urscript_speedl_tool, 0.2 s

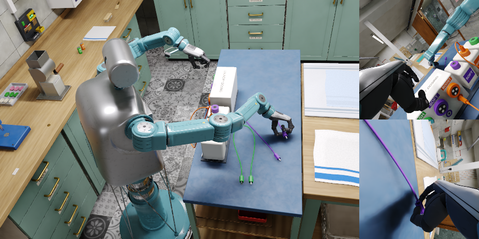R 312 1250 1095, 10 85 -52, 98 0 19, 3, tips 18 33 106, 19 60 107, 7 43 67. L -35 1026 1392, 30 94 -17, -83 34 45, 14, tips 17 -26 106, 17 -68 107, 6 -44 74. Base. Camera 2158, -10 69 71, 99 15 0

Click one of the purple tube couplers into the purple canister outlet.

speedl(in_tool([-0.030, -0.002, -0.094, 0.00, 0.00, 0.00]), a=5) # right
rq_move(255) # right
set_thumb([0.000, 0.000, 0.000]) # right
set_index([0.000, 0.000, 0.000]) # right
set_middle([0.000, 0.000, -0.008]) # right
speedl(in_tool([0.000, 0.000, 0.000, 0.00, 0.00, 0.00]), a=5) # left
rq_move(216) # left
set_thumb([0.000, 0.000, 0.000]) # left
set_index([0.000, 0.000, 0.000]) # left
set_middle([0.000, 0.000, 0.000]) # left
set_base([0.000, 0.000, 0.00])
